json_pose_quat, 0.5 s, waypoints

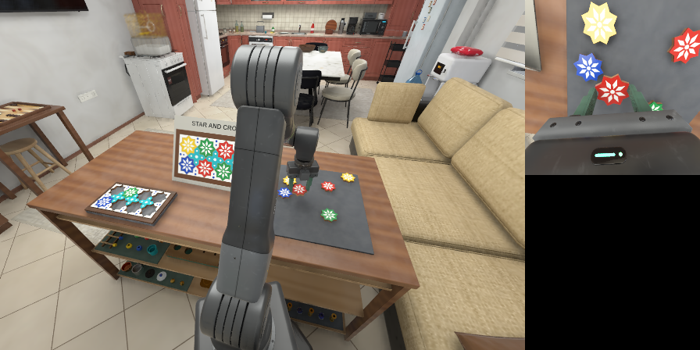R 454 -288 75, 0 0 -100, -14 -99 0, 58. Base. Camera -86 -20 633, 75 -16 -64, -21 -98 0
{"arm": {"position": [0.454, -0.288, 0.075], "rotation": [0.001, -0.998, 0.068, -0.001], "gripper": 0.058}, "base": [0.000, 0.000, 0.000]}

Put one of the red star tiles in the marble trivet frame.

{"arm": {"position": [0.470, -0.096, 0.080], "rotation": [0.002, -0.998, 0.057, -0.001], "gripper": 0.048}}
